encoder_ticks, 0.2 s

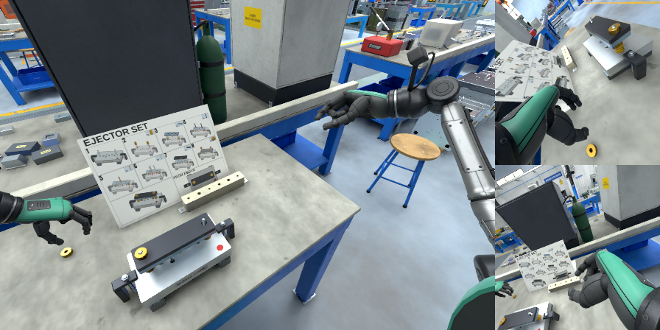R joints 21 44 14 93 88 -76 24, 517 -329 365, 6 84 -54, 100 -8 0, 16, tips 15 25 124, 15 68 125, 6 44 74, -10 40 66, -22 39 60. L joints 64 51 -78 54 121 -61 -80, 539 336 104, -1 -1 -100, -38 92 -1, 44, tips 15 -17 125, 24 -77 125, 6 -76 125, -10 -40 66, -22 -39 59. Torso joints 370. Base. Head -15 39. Camera 93 -22 638, 74 -20 -65, -26 -97 1
2286,2546,2202,3106,3047,1186,2323,16,15,25,124,15,68,125,6,44,74,-10,40,66,-22,39,60,2775,2624,1157,2666,3422,1355,1134,44,15,-17,125,24,-77,125,6,-76,125,-10,-40,66,-22,-39,59,370,0,0,2048,1878,2492

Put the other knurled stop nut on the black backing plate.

2286,2546,2202,3106,3047,1186,2322,15,15,26,124,15,69,125,6,44,74,-10,40,65,-21,39,59,2764,2647,1133,2646,3446,1458,1214,45,15,-17,125,24,-77,125,6,-76,125,-10,-41,66,-21,-40,59,370,0,0,2048,1878,2491
